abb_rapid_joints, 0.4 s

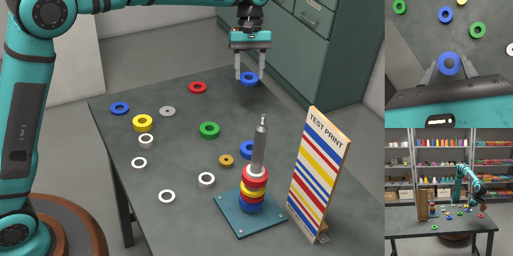R joints 0 17 88 -23 88 -58, 777 -84 132, -21 -39 -89, -88 47 0, 54. Camera 119 -851 812, 39 64 -66, 85 -52 1
MoveAbsJ [-0.3,17.1,87.9,-23.0,88.3,-58.0], vmax, fine, tool0;
g_MoveTo 53.8;

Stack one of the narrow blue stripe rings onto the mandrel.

MoveAbsJ [5.6,10.4,90.6,-25.4,86.9,-71.3], vmax, fine, tool0;
g_MoveTo 44.8;
